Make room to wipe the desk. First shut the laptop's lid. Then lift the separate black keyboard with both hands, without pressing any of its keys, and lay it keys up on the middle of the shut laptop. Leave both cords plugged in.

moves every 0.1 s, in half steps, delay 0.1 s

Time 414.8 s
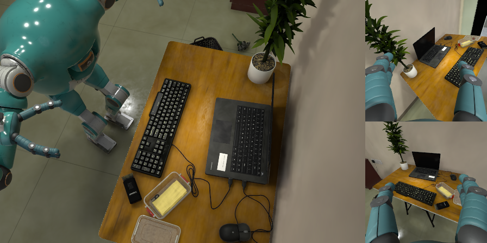C565 R412667325595527512514497401126t500425646i512574647m488574647e342724306 L494665454555529422418534455126t500575645i512426647m488426647e465705548

hold
L504504496499500499500
L513512488494500497500
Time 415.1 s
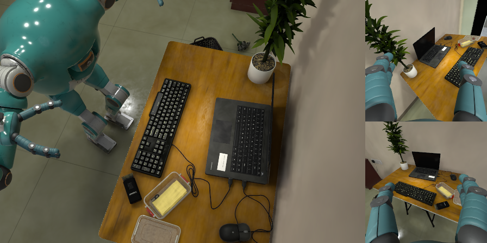C565 R412667325595527512514497401126t500425646i512574647m488574647e342724306 L495665454555528421418534455126t500575645i512426647m488426647e465706548

L526526475487502493500
L538536461482504490500
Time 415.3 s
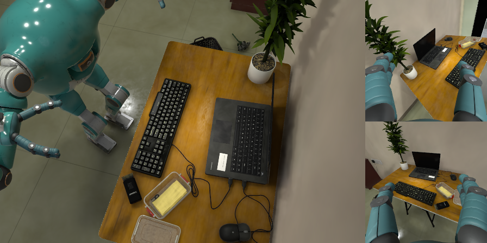C565 R412667325595527512514497401126t500425646i512574647m488574647e342724306 L497668451555523420418534453126t500575645i512426647m488426647e464710548

L549546450479502487500
L555552439475500485500
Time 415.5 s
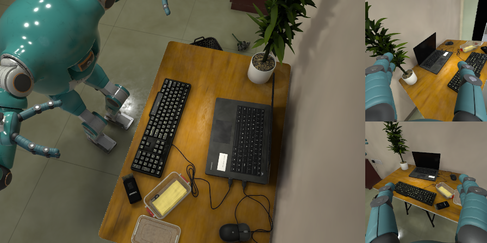C565 R412667325595527512514497401126t500425646i512574647m488574647e342724306 L503673446556515418420534452126t500575645i512426647m488426647e463715548

L557552429476498487500
L553548422480494491500e537548449
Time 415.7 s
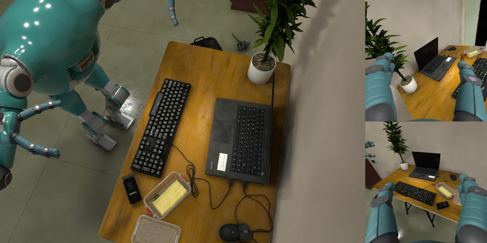C565 R412667325595527512514497401126t500425646i512574647m488574647e342724306 L510678438557504418422534448126t500575645i512426647m488426647e464721545

L549540415486488500500e561544422
L545530408491482505500e578532399
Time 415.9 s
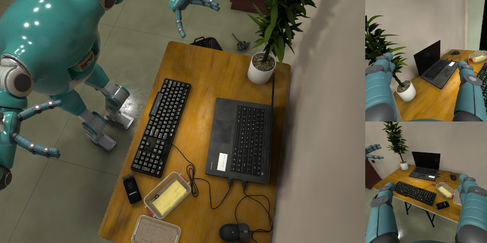C565 R412667325595527512514497401126t500425646i512574647m488574647e342724306 L514682431559500419423532445126t500575645i512426647m488426647e467724541

L536520405498478510500e585504389
L528510410502476514500e582486380
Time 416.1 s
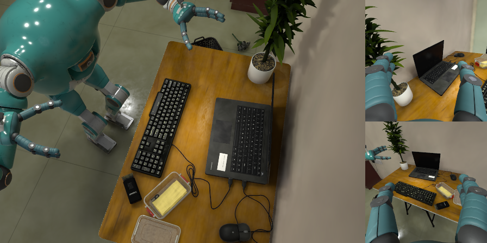C565 R412667325595527512514497401126t500425646i512574647m488574647e342724306 L518685421564500423427529439126t500575645i512426647m488426647e475727531

L528504416504474518500e573484365
L528500413507472521500e563482349
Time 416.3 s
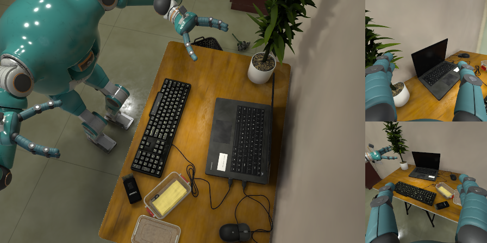C565 R412667325595527512514497401126t500425646i512574647m488574647e342724306 L522686409573506431432524431126t500575645i512426647m488426647e488726510

L532500412508472523500e549476346
L540500412507470521500e531472352
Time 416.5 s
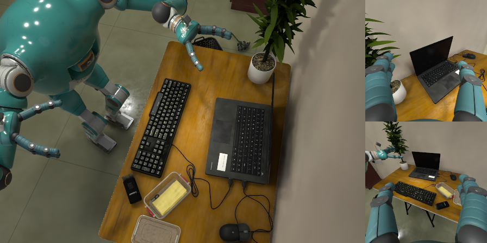C565 R412667325595527512514497401126t500425646i512574647m488574647e342724306 L525686402577512438437522426126t500575645i512426647m488426647e491725501

L550500416505470520500e516470366
L563502421504470518500e505466380
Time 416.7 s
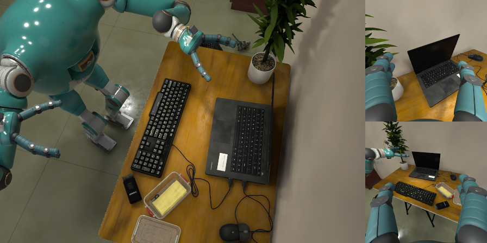C565 R412667325595527512514497401126t500425646i512574647m488574647e342724306 L531687390584522450446518418126t500575645i512426647m488426647e495720478

L575504428502472520500e497466395
L588504439500474517500e492464411
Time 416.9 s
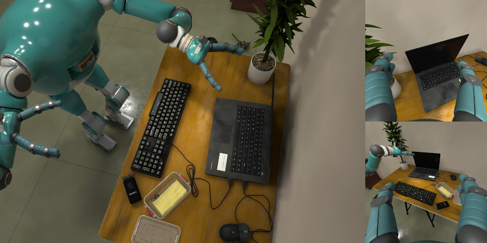C565 R412667325595527512514497401126t500425646i512574647m488574647e342724307 L540687382587529459454515413126t500575645i512426647m488426647e495716465

L596506447498474513500e489462422
L599506453497476511500e486456427
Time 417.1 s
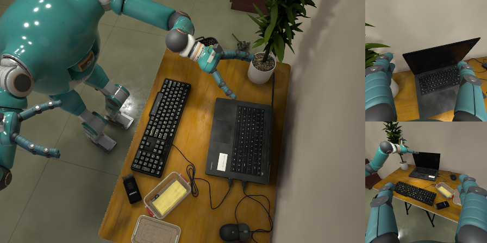C565 R412667325595527512514497401126t500425646i512574647m488574647e342724306 L550688376589533468462513408126t500575645i512426647m488426647e494711456

L597506457497478511500e482450429
L589504463496480510500e478446430
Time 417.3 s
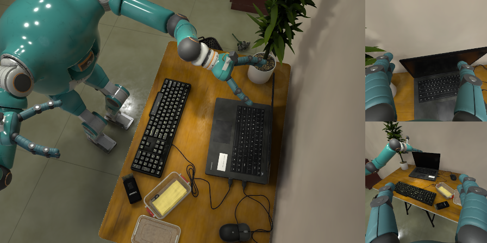C565 R412667325595527512514497401126t500425646i512574647m488574647e342724306 L560688371590537476470510405126t500575645i512426647m488426647e492705448

L571504471496484507500
L550504480497490506500
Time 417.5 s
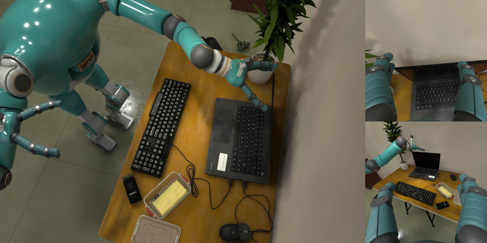C565 R412667325595527512514497401126t500425646i512574647m488574647e342724306 L568689368590540481476509403126t500575645i512426647m488426647e489699441

L531504489497494503500
L517504498
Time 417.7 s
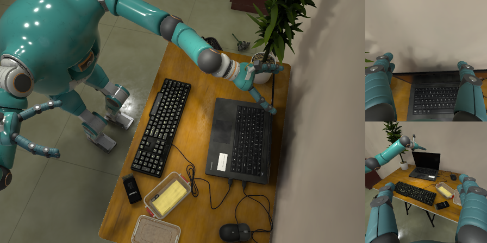C565 R412667325595527512514497401126t500425646i512574647m488574647e342724306 L571689366590541483478508403126t500575645i512426647m488426647e487696437

hold
hold
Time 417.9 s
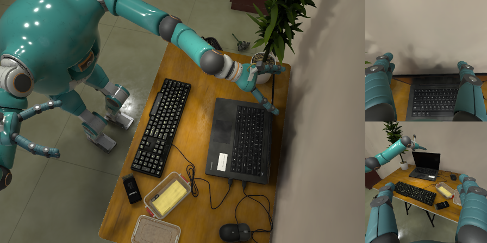C565 R412667325595527512514497401126t500425646i512574647m488574647e342724306 L572689366590540483479507403126t500575645i512426647m488426647e487696437

hold
R507506496497498503500 L507510499
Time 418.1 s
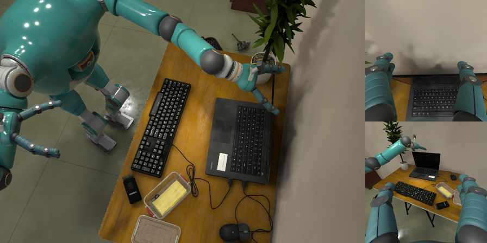C565 R412667325595527512514497401126t500425646i512574647m488574647e342724306 L572689366590540483478507403126t500575645i512426647m488426647e487696437

R517514492491496505500 L514524498
R530526488486492508500 L517538495501500501500
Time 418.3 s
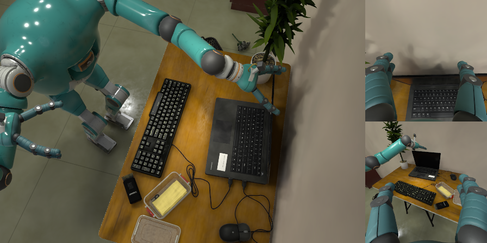C565 R414669324595529513515495401126t500425646i512574647m488574647e342724306 L573692366590540483478507403126t500575645i512426647m488426647e487697436

R540534484481488512500 L513544496501500504500
R546540481477488514500 L492544500501500507500
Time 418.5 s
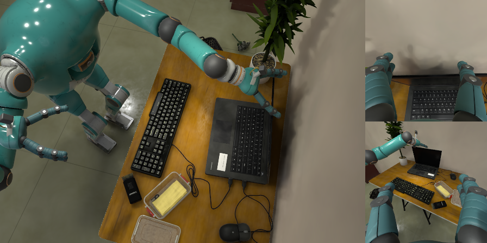C565 R417672323593533515519490402126t500425646i512574647m488574647e342724306 L575695366590541483479508403126t500575645i512426647m488426647e487697436

R550544480476486515500 L470542506503500511500
R554546479476486515500 L449552510505500520500
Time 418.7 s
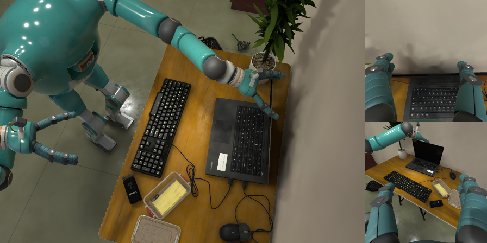C565 R422676321591539516524482405126t500425646i512574647m488574647e343724306 L573697366589543483478506403126t500575645i512426647m488425646e487699436

R556546477476486515500 L437558513508500526500e507534519
R556546477476486515500 L435564515508500526500m500503501
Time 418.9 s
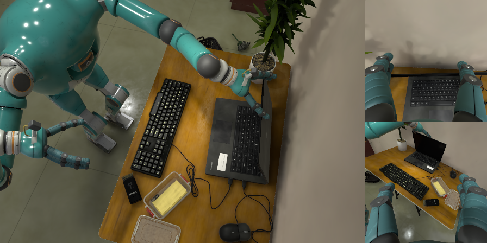C565 R428682319587546517531475408126t500425646i512574647m488574647e344722305 L565700367585550483477506403126t500575646i512426647m488423645e487702438

R556546477476488515500 L437566515508498526500m500504502
R554546479476488515500 L436552514505498523500
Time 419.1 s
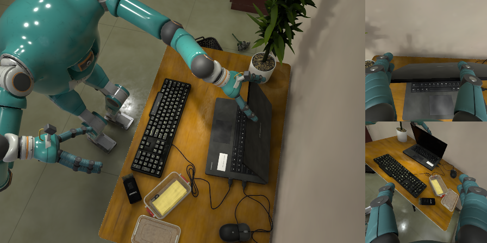C565 R434687317583553517537469413126t500425646i512574647m488574647e345720305 L558708369580558484477506403126t500575645i512426647m488425646e488706440

R549542481476486515500 L435548512505500523500m500502501
R550542480476486515500e531480492 L439554511505500523500
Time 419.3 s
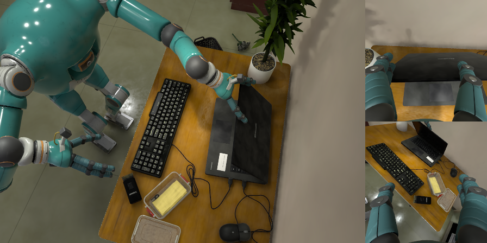C565 R440692314579559516544463418126t500425646i512574647m488574647e347718304 L551713370575565486477506403126t500575645i512426647m488427647e488710441

R553544480476486515500 L446560510505500523500m500500499
R553546480476486515500 L453566509505500523500m500499500
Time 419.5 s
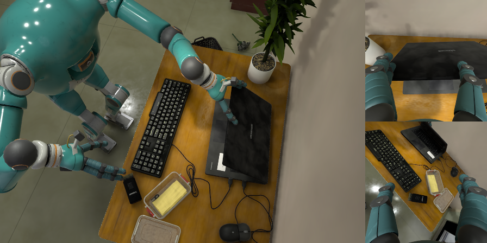C565 R447698311573567514552458426126t500425646i512574647m488574647e353714302 L543722371567573487476505403126t500575646i512426647m488428647e486716442

R553544480476488515500 L459568509505500523500e493530507
R551544482476488515500 L467574506505500523500m500499500e493528507
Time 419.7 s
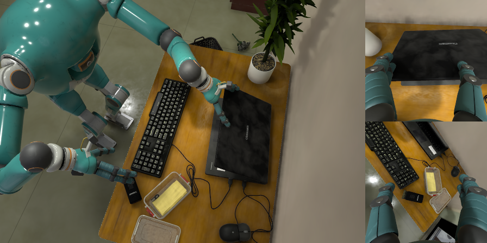C565 R452703309568572511559455433126t500425646i512574647m488574647e357712302 L538729372561579488475505403126t500575646i512426647m488426647e485720442

R551544482474486513500 L477576505504500521500
R553544480474486513500 L483574502504500518500
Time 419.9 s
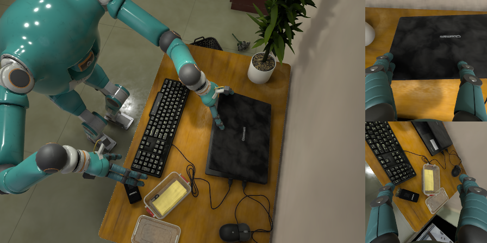C565 R458709307564577507565452441126t500425646i512574647m488574647e363711302 L535738373554584490475504403126t500575645i512426647m488426647e484723443

R551544482476486515500 L490564501503500511500
R550542483477488514500 L496548501503500506500
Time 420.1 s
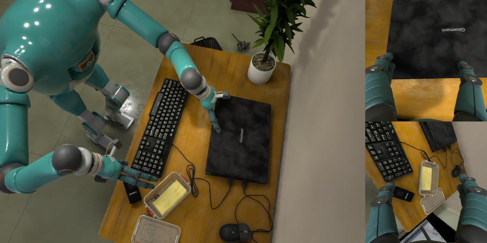C565 R464714305559581503571451449126t500425646i512574647m488574647e369710303 L534745373550586491475504403126t500575645i512426647m488426647e483726443

R546538484478490512500 L499536501
R533528488484492509500 L499524499
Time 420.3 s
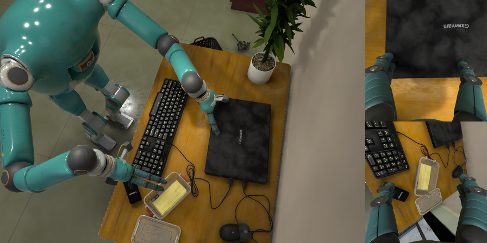C565 R469718303554584499575451456126t500425646i512574647m488574647e374709304 L534748373549586491475504403126t500575645i512426647m488426647e482728444

R520518492490494507500 L499524501
R511512495 L499526501
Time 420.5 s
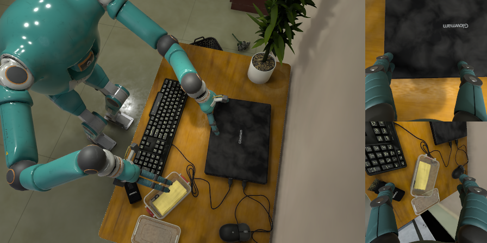C565 R471720302552585497578451460126t500425646i512574647m488574647e377709304 L534748373550586490475503403126t500575645i512426647m488425646e482728444

L500526503503500503500
hold
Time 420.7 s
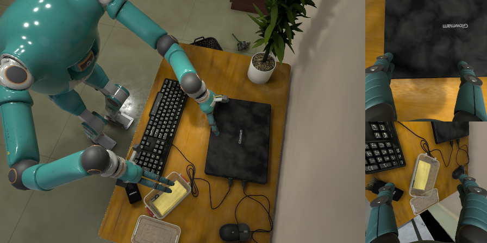C565 R471721302552585496578451461126t500425646i512574647m488574647e377709304 L534748373550586490475503403126t500575645i512426647m488425646e482729444

Lm500502501
hold
Lm500503501
R504502499
hold
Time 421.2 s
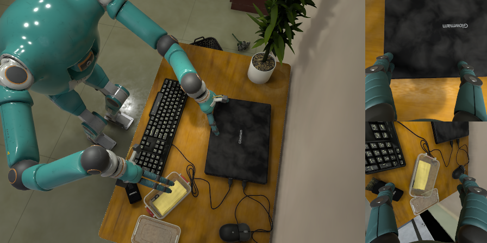C565 R471720302552585496578451461126t500425646i512574647m488574647e377709304 L534748373550586490475503403126t500575645i512426647m488425646e482729444

hold
Lm500504501
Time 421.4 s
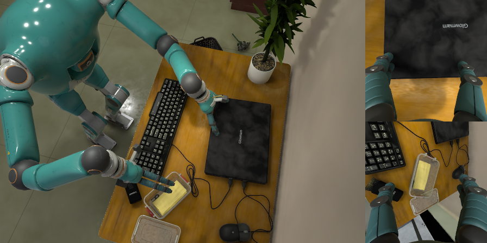C565 R472721302552585496578451460126t500425646i512574647m488574647e377709304 L534748373550586490475503403126t500576645i512426647m488425646e482729444

hold
Lm500504502
L500518503
R501504499 L498506504504504502500t500499501
R501506499 L494484508504508502500m500504502
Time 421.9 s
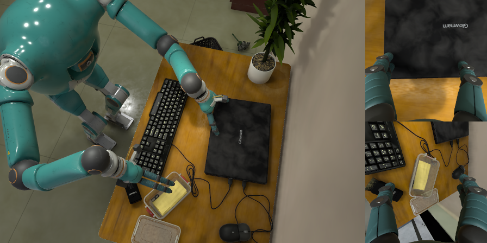C565 R472721302552585496578451460126t500425646i512574647m488574647e377709304 L534748373550586490475504403126t500576645i512426647m488425646e482728444

R501506499 L493456513506514500500m500504502e515480510
R500506500 L487442524509522497500t500499500m500499500e521480522
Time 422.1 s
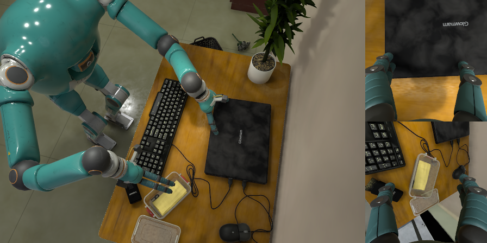C565 R472721301552585496578451460126t500425646i512574647m488574647e377709304 L533746374549587490471505405126t500575646i512426647m488428648e484727445

R500508503 L476454539510528496500m500498499e520496539
R500510503 L472474549511532497500
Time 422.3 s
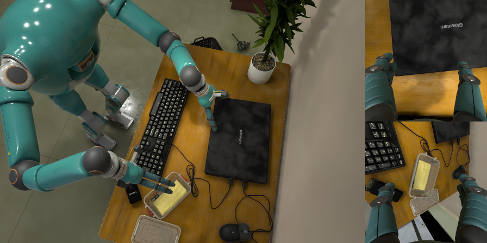C565 R472722301552585496578451460126t500425646i512574647m488574647e377710304 L531740377549586488462509408126t500575646i512426647m488428648e486726449

R501512501 L472486554511534497500m500498499
R501516501 L470492556513534496500
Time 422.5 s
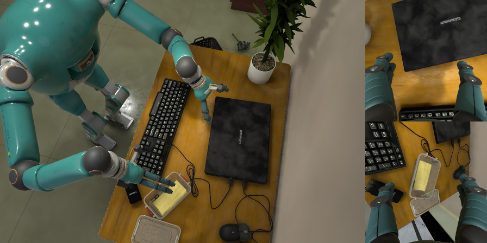C565 R472723302552585496578451461126t500425646i512574647m488574647e376710304 L529738381549586486454512412126t500575646i512426647m488427647e487727452

R501516501e500516503 L469492554513532496500e521500563
R501516501 L469492554511532497500e528482573
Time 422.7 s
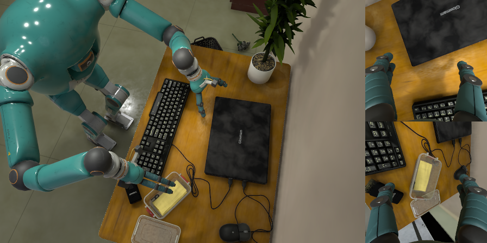C565 R472725302552585496578451460126t500425646i512574647m488574647e376712305 L524736389548586483440518422126t500575646i512426647m488426647e490729462

R500518503 L470494556513534499500e529470580
R500520503 L470494556513534499500e526462580
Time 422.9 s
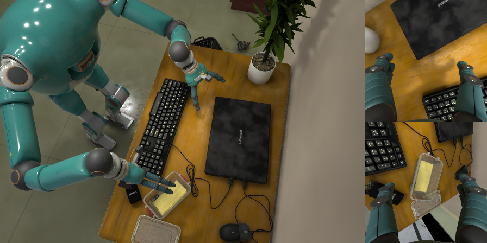C565 R472726302552585496578451460126t500425646i512574647m488574647e376712305 L522736393547586481434521428126t500575646i512426647m488426647e491728467

R500522503 L469494554513532499500e522456581
R500520503 L469492554513532499500e518450583
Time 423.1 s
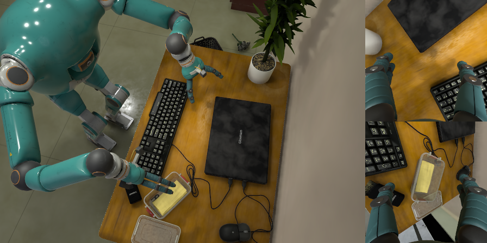C565 R472729302552585496578451460126t500425646i512574647m488574647e375714305 L518735401546587479423526441126t500575646i512426647m488426647e495721480

R500520503 L469492554513534499500e512446582
R501520501 L469494554511534497500e506442582
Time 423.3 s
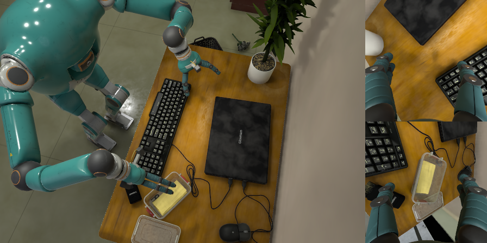C565 R472731302552585496578451460126t500425646i512574647m488574647e375715305 L515734406544587478418529450126t500575646i512426647m488426647e496718485

R501518501 L469494554511532497500e499454575
R501516501 L469496552513532499500
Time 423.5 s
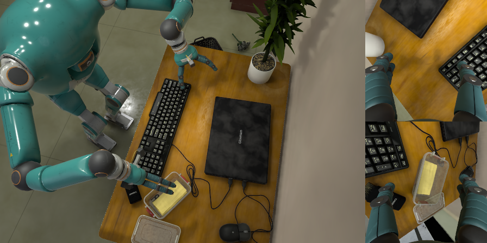C565 R472733303552585496578451460126t500425646i512574647m488574647e375716305 L511733413542587476412533465126t500575646i512426647m488426647e497710498

R501514501 L466498546513534499500
R499514501 L462504541511534497500
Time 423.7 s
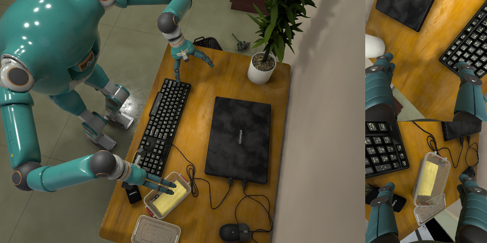C565 R472735303552585496578451461126t500425646i512574647m488574647e374717306 L507733419540588475409535478126t500575646i512426647m488426647e495708504

R499512501 L458512534511534497500
R500508500 L454520527513532499500
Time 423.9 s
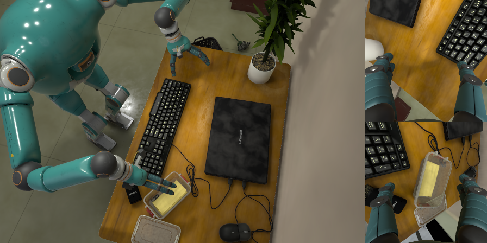C565 R472737303552586496578451460126t500425646i512574647m488574647e374718306 L502733423538589473407537492126t500575646i512426647m488426647e494706509

R501506501 L453526520511532497500
R500506500 L457526513509528497500
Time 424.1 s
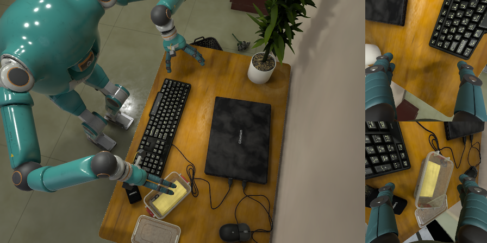C565 R472737303552585496578451460126t500425646i512574647m488574647e374718306 L497736426535590473408538505126t500575646i512426647m488426647e493706511

R500504500 L467522506507520499500
L480514502506512500500
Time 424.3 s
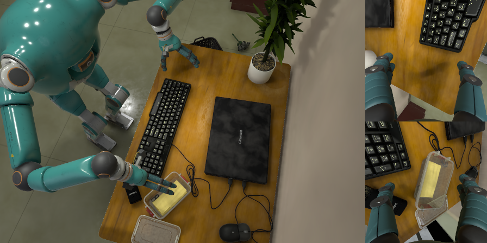C565 R472738303552585496578451461126t500425646i512574647m488574647e374718306 L493739427534590472409539516126t500575646i512426647m488426647e493707512

R500502500
hold
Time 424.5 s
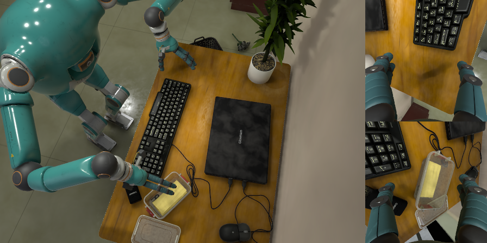C565 R472738303552585496578451461126t500425646i512574647m488574647e374718306 L491740427533590473410539520126t500575646i512426647m488426647e493707512

L500500500
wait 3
R499500501
hold
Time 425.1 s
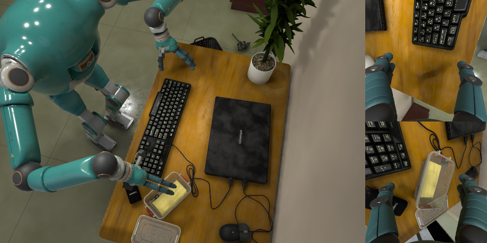C565 R472738303552585496578451460126t500425646i512574647m488574647e373718306 L491740427533591473410538519126t500575646i512426647m488426647e493707512

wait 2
Lt500502498i500502499m500501499
Lt500490503
Lt500475507i500502499m500501499
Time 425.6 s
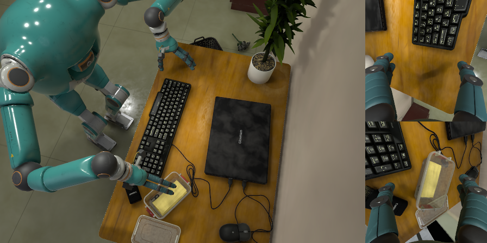C565 R472738303552585496578451460126t500425646i512574647m488574647e373718306 L491740427533591473410538519126t500574645i512428646m488427646e493707512

Lt500475507i500505500m500504500
Lt500472504i500506500m500505500
